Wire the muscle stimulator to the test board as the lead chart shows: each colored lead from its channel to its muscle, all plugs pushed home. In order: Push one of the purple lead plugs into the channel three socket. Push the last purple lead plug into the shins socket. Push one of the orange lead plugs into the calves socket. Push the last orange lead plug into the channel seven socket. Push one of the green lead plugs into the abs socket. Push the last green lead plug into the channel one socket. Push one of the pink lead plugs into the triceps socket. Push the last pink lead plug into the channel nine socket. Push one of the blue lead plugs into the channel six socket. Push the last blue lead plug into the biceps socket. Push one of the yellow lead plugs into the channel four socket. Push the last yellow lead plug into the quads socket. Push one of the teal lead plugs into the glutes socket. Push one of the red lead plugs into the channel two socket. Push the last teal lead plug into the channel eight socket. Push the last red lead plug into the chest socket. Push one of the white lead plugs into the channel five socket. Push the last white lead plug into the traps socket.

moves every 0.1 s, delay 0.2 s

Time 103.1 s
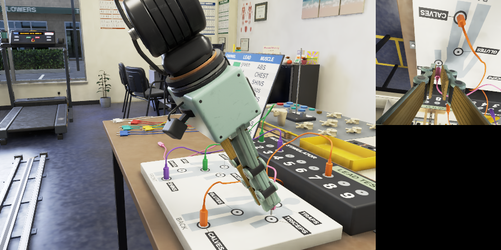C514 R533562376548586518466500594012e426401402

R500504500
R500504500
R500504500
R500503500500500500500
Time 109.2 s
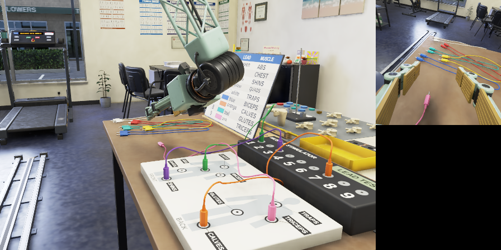C514 R479554508453543577585500552089e455420454

R499501500
hold
R500500500500500500460
R501503498500500500460
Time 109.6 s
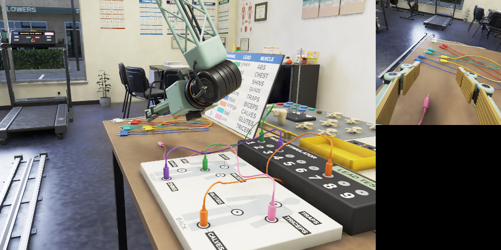C514 R479555509453542578586500551089e455421454

R500509494500501499460
R500516489499502499460
R500520485499503499460
R501523484498503499462
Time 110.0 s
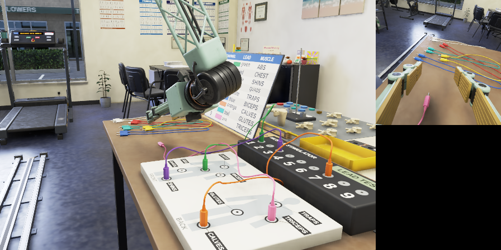C514 R479558507454543578586500551066e455423452

R500523484498503499500
R500524487498503499500
R500525489
R500521494
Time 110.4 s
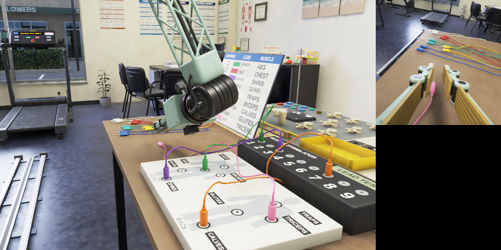C514 R479567501458544579588500547021e456429446

R500515498
R500509500
hold
hold
